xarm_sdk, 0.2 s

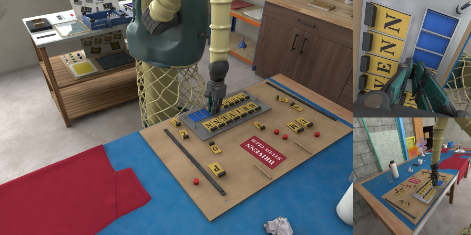R 521 -315 45, 1 -1 -100, -96 29 -1, 11. Base. Camera 1056 -1214 845, -50 58 -64, 76 65 0
arm.set_servo_cartesian([520.9, -314.7, 45.4, -179.6, -0.2, -106.7])
arm.set_gripper_position(86)
base.move(0.0, 0.0, 0.0)

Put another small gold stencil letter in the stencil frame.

arm.set_servo_cartesian([520.5, -313.9, 43.3, -179.8, -0.3, -106.6])
arm.set_gripper_position(4)
